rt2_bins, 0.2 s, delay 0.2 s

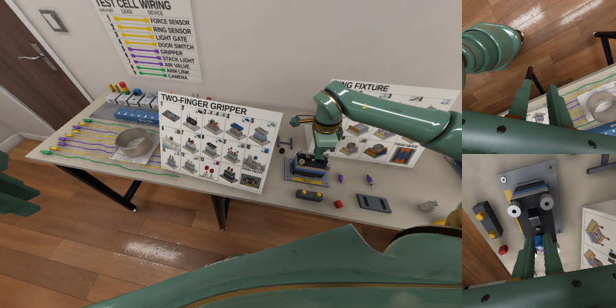R 368 -394 127, -10 -22 -97, 90 -43 0, 14. L 304 295 296, 0 0 -100, 91 40 0, 25. Base. Camera 126 -19 553, 59 -15 -80, -25 -97 0

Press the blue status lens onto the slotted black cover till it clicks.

0 128 127 118 128 128 128 255 128 128 128 128 128 128 198 128 128 128
